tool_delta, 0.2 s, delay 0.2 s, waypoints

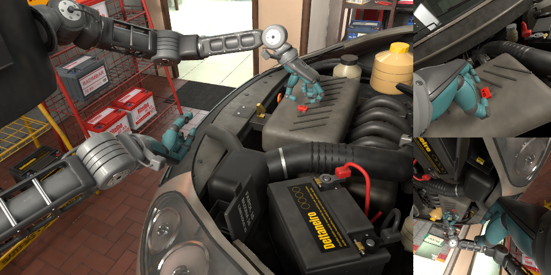R -75 388 593, 55 -22 80, 3 97 25, 19, tips 15 23 125, 15 71 125, 6 44 74, -10 40 66. L 246 541 898, -5 99 -15, -88 3 48, 26, tips 16 -19 107, 16 -75 107, 6 -44 74, -10 -40 66. Camera 1367, -6 58 81, 100 10 0

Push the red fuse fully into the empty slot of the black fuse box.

R500499500500500500501t500500500i500500500m500500500r500500499 L499501522500500501499t500500500i499499500m500500501r500500500
